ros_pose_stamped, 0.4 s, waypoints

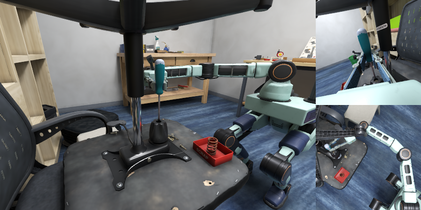R 706 -45 783, 38 93 -1, 93 -38 1, 21. Base. Camera 942 390 886, -45 -83 -33, -88 47 0
pose: {position: {x: 0.7057, y: -0.0447, z: 0.7827}, orientation: {x: -0.587, y: -0.399, z: -0.588, w: 0.389}}
gripper: {position: 0.0212}
base: {forward: 0.0000, left: 0.0000, turn_left: 0.000}

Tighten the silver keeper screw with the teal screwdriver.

pose: {position: {x: 0.7053, y: -0.0449, z: 0.7728}, orientation: {x: -0.596, y: -0.386, z: -0.596, w: 0.375}}
gripper: {position: 0.0000}
base: {forward: -0.0001, left: 0.0000, turn_left: 0.000}
